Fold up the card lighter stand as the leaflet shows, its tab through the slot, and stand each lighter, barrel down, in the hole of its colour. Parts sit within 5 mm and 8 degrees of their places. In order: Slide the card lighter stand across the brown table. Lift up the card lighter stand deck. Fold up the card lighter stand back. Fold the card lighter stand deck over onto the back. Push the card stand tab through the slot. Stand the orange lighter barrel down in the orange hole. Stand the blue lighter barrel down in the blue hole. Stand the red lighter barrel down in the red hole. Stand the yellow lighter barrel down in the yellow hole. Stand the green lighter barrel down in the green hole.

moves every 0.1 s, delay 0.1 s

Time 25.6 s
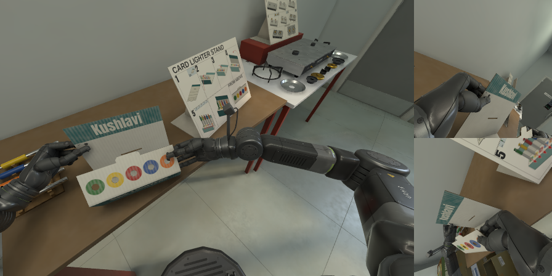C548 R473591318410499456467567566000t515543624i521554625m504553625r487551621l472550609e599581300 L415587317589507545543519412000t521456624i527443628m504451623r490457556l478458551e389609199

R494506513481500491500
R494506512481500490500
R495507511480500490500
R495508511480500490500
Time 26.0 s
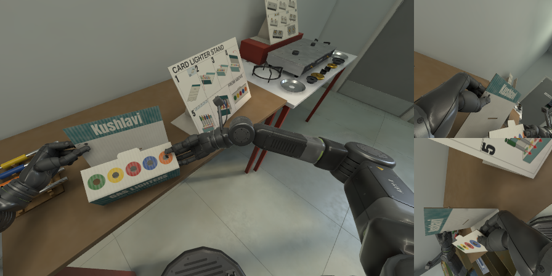C548 R471594323410499456478587544000t515543624i521554625m504553625r487551621l472550609e593580305 L415587317589507545543519412000t521456624i527443628m504451623r490457556l478458551e389609199

R495509511480500490500t500534481i498478489r501495498l500498499
R495509510481500490500
R496509508481500491500 Lt493464478
R498508506484500492500
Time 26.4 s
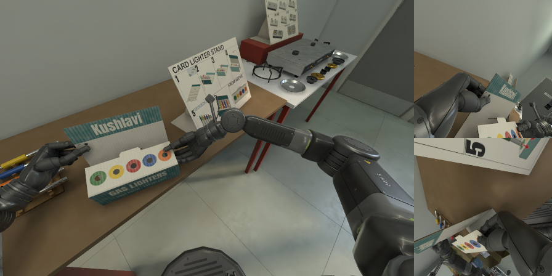C548 R469598327410499456489597520000t515543624i521554625m504553625r487551621l471549609e587579309 L415587317589507545543519412000t521456624i527443628m504451623r490457556l478458551e389609199

R499506503487500494500
R499504501492500496500
hold
hold
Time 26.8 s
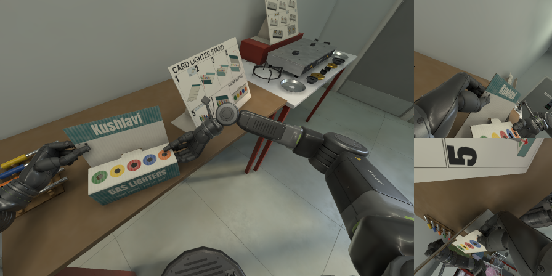C548 R469600327410499457495600508000t515543624i521554625m504553625r487551621l471549609e584579310 L415587317589507545543518412000t521456624i526443628m504451623r490457556l478458551e389609199

Lt492464478m501510494
hold
hold
Lt492464478i491529487m502512493
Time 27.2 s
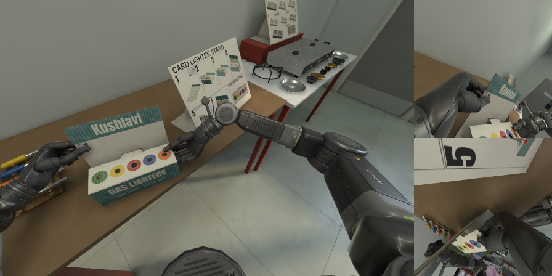C548 R469600327410499457495600508000t515543624i521554625m504553625r487551621l471549609e584579310 L415587317589507545543518412000t520456624i526442628m503451623r490457556l478458551e389609199

R500500501
hold
Lt491464478m500510494
Lm500509495
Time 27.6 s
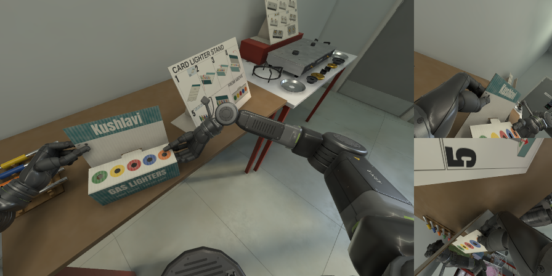C548 R469600328410499457495600508000t515543624i521554625m504553625r487551621l471549609e583579310 L415587317589508545543519412000t520456624i525443628m505451623r490457556l478458551e389609199

hold
Li492528487m498508496
Lt490464478m497507496
R501500499
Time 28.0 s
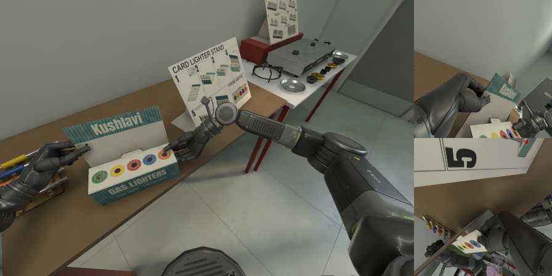C548 R469600328410499457495600508000t515543624i521554625m504553625r487551621l471549609e584579310 L415587317589508545543519412000t521456624i525443628m506450624r490457556l478458551e389609199

L502504498500500501500m499510494
R501501499
Lt490465478m501511493
Lm502513492
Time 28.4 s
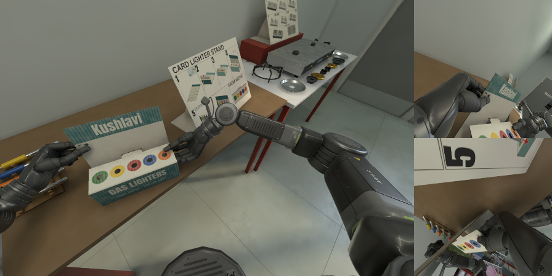C548 R469600327410499457495600508000t515543624i521554625m504553625r487551621l471549609e584580310 L415587317589508546544519412000t520456624i525443628m502451623r490457556l478458551e389609199

hold
Lt489465478m501511494
L501504499501501501500m499508496
R500499500t499534481i498477488l501499499 L502503497502501501500
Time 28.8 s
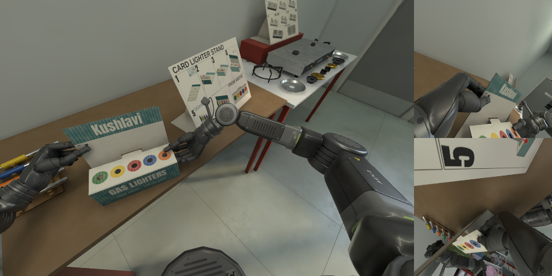C548 R469600327410499457495600508000t515543624i521554625m504553625r487551621l472549609e584580310 L415587317589508546543519412000t521456624i526443628m506451623r490457556l478458551e390609199

L504503494505500503500
L506503490508500505500m501511494
L507503487510500506500
L507503486511501506500m501511493
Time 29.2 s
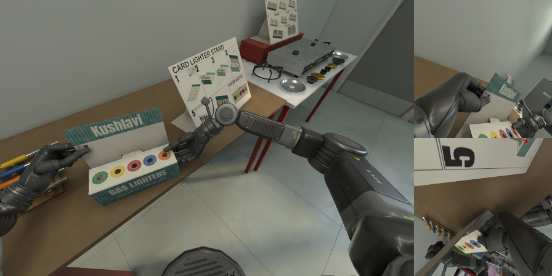C548 R469600327410499457495600508000t515543624i520554625m504553625r487551621l472549608e584579310 L416587314588507546543528414000t520456624i525443628m503451623r490457556l478458551e395614198

L507504488510501505500
L505504491507501504500
L503504495504500503500m499507496
hold
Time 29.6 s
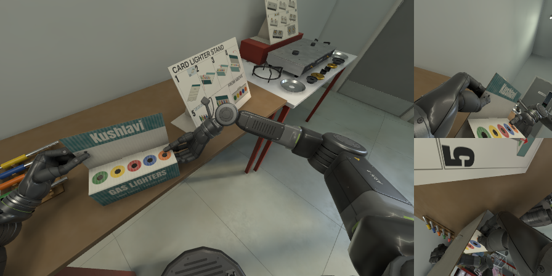C548 R469600327410499457495600508000t515543624i520554625m504553625r487551621l471550608e584580310 L418586310588507547540540418000t521456624i526443628m507450623r490457556l478458551e402618197

hold
Lm499509495
hold
Rt499526488i499482492m501495498r501496498 Lt494472485i494522491m500507496
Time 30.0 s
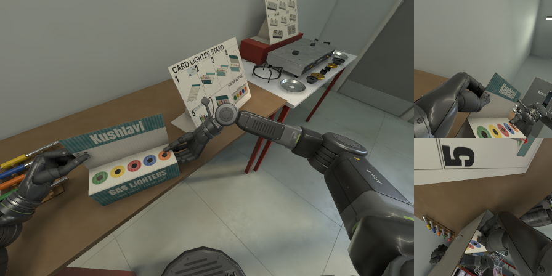C548 R469600327410499457495600508000t515543624i520554625m504553625r487551621l471550608e584579310 L418586310588507547541541418000t521455624i526442628m505450623r490457556l478458551e403619197

Rt499509497i500494498m500498500r500499499l500499500 Lt496491496i498508498m501502499
R501499501t500499500i500501500m500501500r500501500l500501500 L501503499t500501500i501500500m500499500
Ri499501500r500502500 Lt499502500i500499500m500499500
R500498500t499499499i499502499m500502499r500502500l500502500 Lt498502500i500497500m500499500
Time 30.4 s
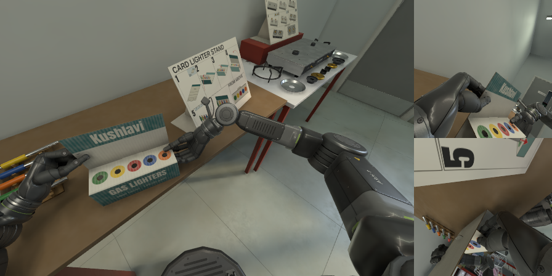C548 R469600328410499457495600508000t515540625i521555626m504554625r487553621l472550608e584579310 L419587310588508547540541418000t522457624i526440628m505449624r490457556l478458551e403619196

Rt499499500i499502500m500503500r500502500l500503500 Lt498502500i499498500m500498500
R502499500t500494500i500505500m500506500r500507500l500507500 L500499499t498506500i500493499m500494500r500501501l500501501
R509500503t500488500i500511500m500511501r500509500l500513500 L494498496t495513500i499494497m501488501r500501502
R518500507t500486500i501512500m500512501r500513500l500515501 L486495492t495517500i499487497m501484501r500502506l500501504e496496495
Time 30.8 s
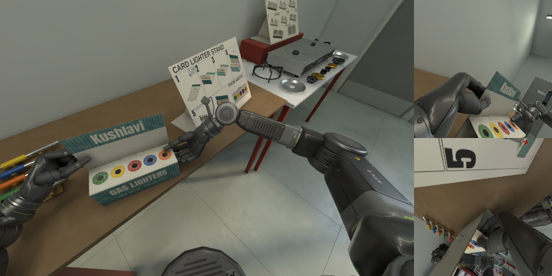C548 R470600328410499456495600508012t515535625i520561626m504561625r487559621l472558609e584579310 L418587309588508547540541418009t520464624i525437627m505442624r490458557l478459551e403619196

R527500511t500490500i501508500m500508500r500510500 L478494488t496512500i499493498m501489501r500501504l500501503e495495492
R534500512l501508500 L475494486500499500500l501501506e495494492
R545500503 L477496487t499501500i500501500r500502503l501501504e497496493
R554500489500499501500 L483497490t499500500i500501500l501501504e498497495
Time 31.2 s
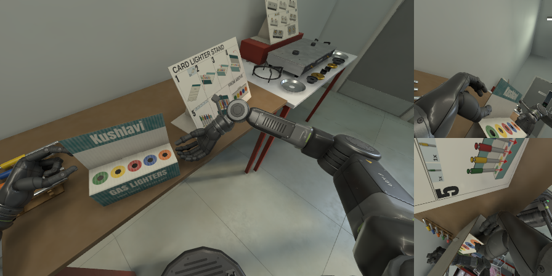C548 R482600332410499457495600508029t515525624i521569626m504569625r487569621l473571609e593578306 L409586305588508548541541418030t516476624i524430625m506431625r490460562l478461557e402617193

R562501478499498501500 L491498494i500501500r500501503l500500502e498499498
R565503474499498502500 Le499499500
R565506473498498502500
R565509473 Lr500499501
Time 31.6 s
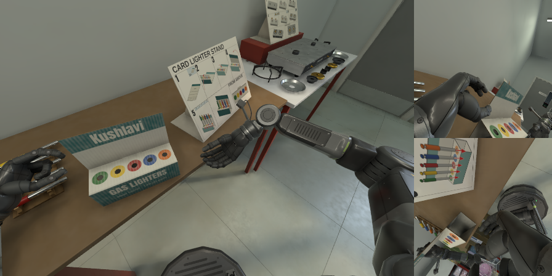C548 R509602322411496455493600506029t515525625i521569626m504569625r487569621l473572609e611575292 L407585303588508548541541418029t515475624i524431625m506431625r490461565l478461559e401616192

R564514473498498501500 Lr500499501
R562519475499498501500 Lr500499501
R561524476499497501500
R560527477499497501500
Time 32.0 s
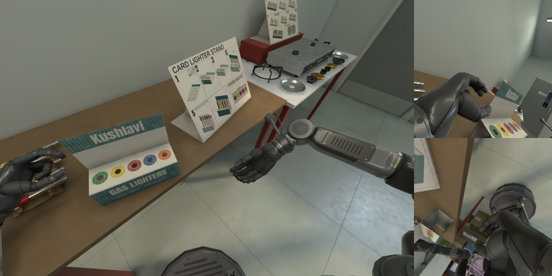C548 R533610312412495453492600504030t515525625i521569626m504569625r487569621l473572609e625567276 L407585304588508548541541418029t515475624i524431625m506431625r490460566l478461559e401616193

R559530477498498501500
R558531478498498501500
R553530480
R546526483499498501500
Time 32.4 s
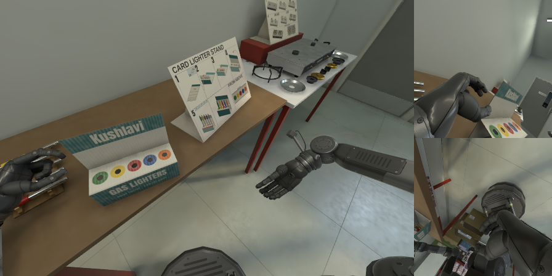C548 R552620305413493452490600502030t515525625i521569626m504569625r487569621l473572609e630560266 L407585304588508548541541418029t515475624i524431625m506431625r490460566l478461559e401616193

R535520487
R524514491
R512507495
R504503498
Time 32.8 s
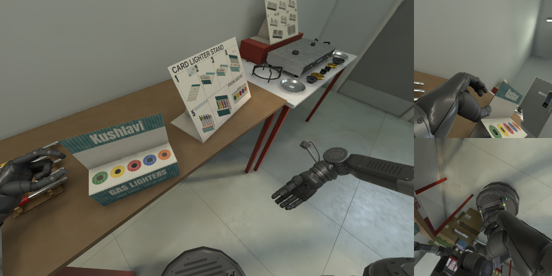C548 R563626301413492451490599502030t515525625i521569626m504569625r487569621l473572609e631559264 L407585304588508548541541418029t515475624i524431625m506431625r490460566l478461559e401616193

hold
hold
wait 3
L498501501
R499499501
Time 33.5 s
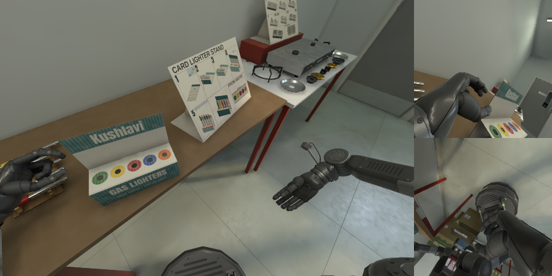C548 R563626301413492451490599502030t515525625i521569626m504569625r487569621l473572609e631559264 L407585304588508548541541418029t515475624i524431625m506431625r490460566l478461559e401616193

hold
hold
hold
B499501502
B496508512
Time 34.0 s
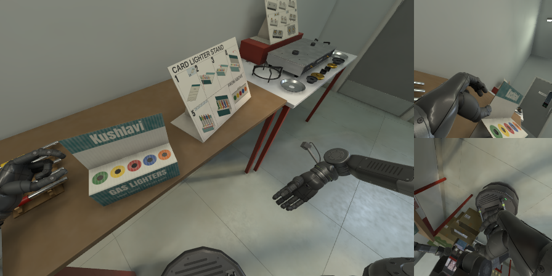C548 R563626301413492451490599502030t515525625i521569626m504569625r487569621l473572609e630559265 L406585304588508548541541418029t515475624i524431625m506431625r490460566l478461559e401616193

B490520528
B482533546
B476542559
B474547566
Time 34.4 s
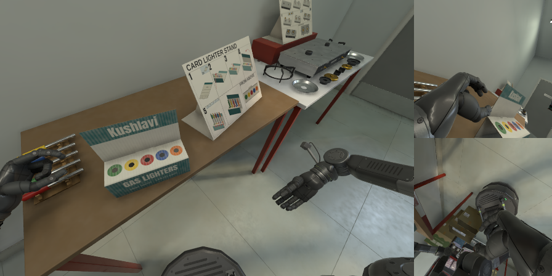C548 R562626300413492451490599501030t515525625i521569626m504569625r487569621l473572609e626559264 L405585303588508548541541418029t515475624i524431625m506431625r490460566l478461559e398616188

R500499498 B473548569
B474546566
B478538556
B483530543
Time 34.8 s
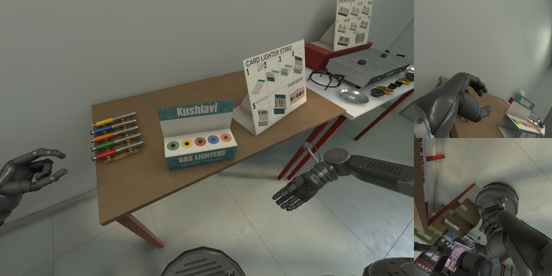C548 R563626301413492451490599502030t515525625i521569626m504569625r487569621l473572609e631559265 L407586304588507548541541418029t515475624i524431625m506431625r490460566l478461559e402616193

B490517526
hold
hold
hold
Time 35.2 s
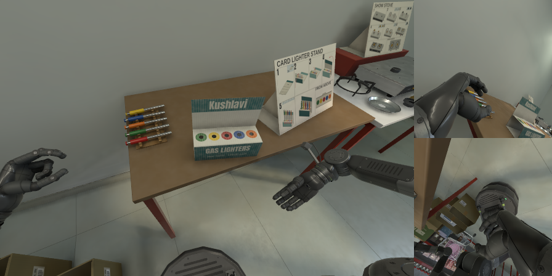C548 R563626301413492451490599502030t515525625i521569626m504569625r487569621l473572609e631559265 L407586304588508548541541418029t515475624i524431625m506431625r490460566l478461559e401616194

hold
hold
hold
hold
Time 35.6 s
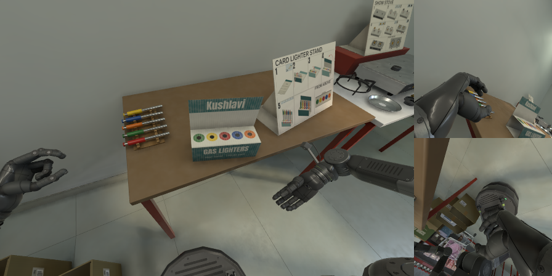C548 R563626301413492451490599502030t515525625i521569626m504569625r487569621l473572609e631559265 L406585304588508548541541418029t515475624i524431625m506431625r490460566l478461559e401616193

hold
hold
Lt500503501i500496502m500503499
Lt500514502i498484503m499515488
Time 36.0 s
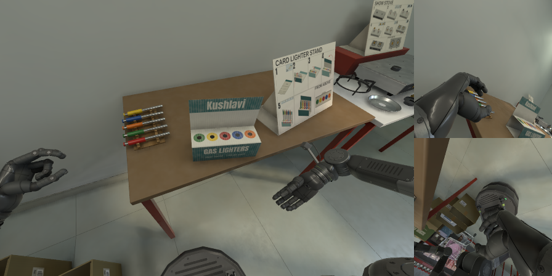C548 R562626301413492451490599502030t515525625i521569626m504569625r487569621l473572609e630559264 L406585304588508548541541418030t515476624i524429626m506432625r490460566l478461559e401616193

Lt500526501i497475501m499525469
Lt500530498i493472497m500519462
Lt500523497i494480496m501508469
Li495489497m501501480
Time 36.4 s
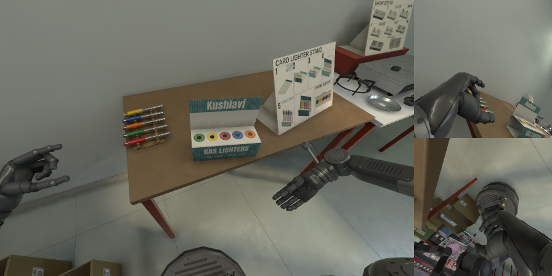C548 R562626301413492451490599502030t515525625i521569626m504569625r487569621l473572609e631559264 L406585304588508548541541418060t515504625i519401626m506456589r490460566l478461559e401616193

hold
hold
L500502509498500503500t500499501i499502501
L501504518495501506500t500493501i499507501
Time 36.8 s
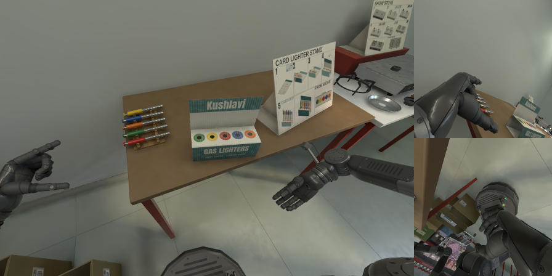C548 R562626301413492451490599502030t515525625i521569626m504569625r487569621l473572609e631559264 L406586304588508548541541418071t515512623i515395624m506456575r490460566l478461559e400616193

L503507528492501509500t500487501i500512501
L504509535491501512500t500486501i500513500
L506509541489500514500i500512500
L508509545488500517500i500513500
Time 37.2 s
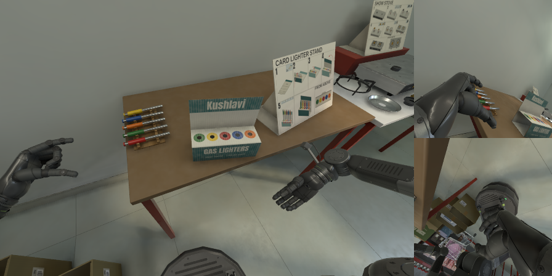C548 R562626301413492451490599502030t515525625i521569626m504569625r487569621l473572609e631559264 L408589315586524545534538414049t515498627i515410625m506456575r490460566l478461559e388609202

L510509547487499518500t500498498i500513500
L511508548487498520500t500492499i500512500
L513505547486497521500t500489500i500510500
L516502545487496521500t500488500i500505500
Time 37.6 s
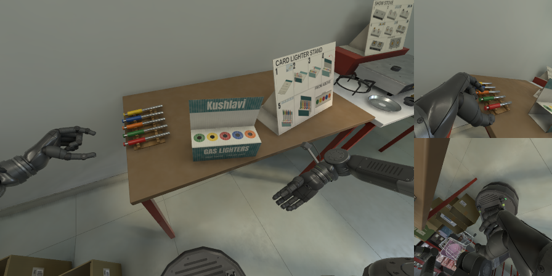C548 R563626301413492451490599502030t515525625i521569626m504569625r487569621l473572609e631559264 L412594332577550539527529408035t515491624i515425625m506456575r490460566l478461559e375595219

L518501543487495521500t500489500i500503500
L520500543487495520500t500495500i500501500
L521499542487494521500t501494499i501511498m500500499r500500499
L522499540487494520500t500500501i500501500r500500501
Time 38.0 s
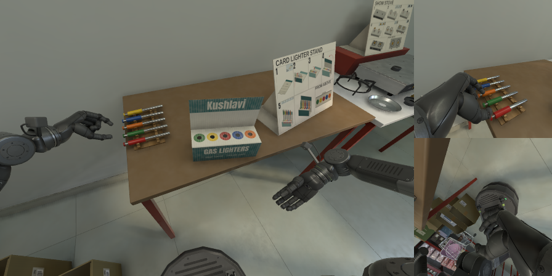C548 R562626301413492451490599502030t515525625i521569626m504569625r487569621l473572609e631559264 L418595349559575531525520405022t515480624i515429625m506457575r490460566l478461559e377590242

L522499538487493521500t500499500i500501500
L521501537487493520500t501486497i501510497m500500498r500500499l501500499
L519504532488493519500t500497500i500498501m500500501r500499500l501500500
L518507528489494518500i499495501m500500501r500499500
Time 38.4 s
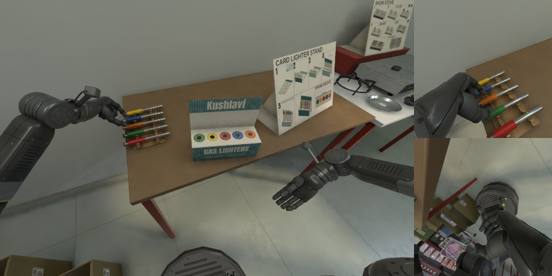C548 R562626301413492451490599502030t515525625i521569626m504569625r487569621l473572609e630559264 L425597364532593519530509405008t516471623i516438624m506457573r490460565l479461559e387585264

L514510522490494516500r500500501
L511511517491495513500
L507512511493496511500
L504510506495497508500
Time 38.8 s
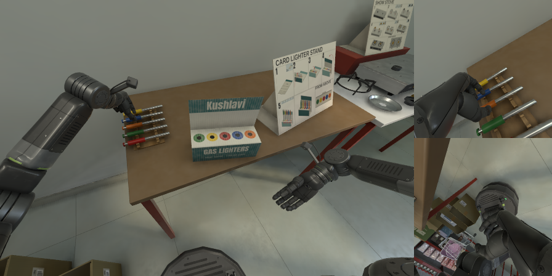C548 R562626301413492451490599502030t515525625i521569626m504569625r487569621l473572609e630559264 L429601371515598509534503406017t515476625i515430625m506456574r490460566l479461559e398580277

L501507502497498505500
hold
hold
hold
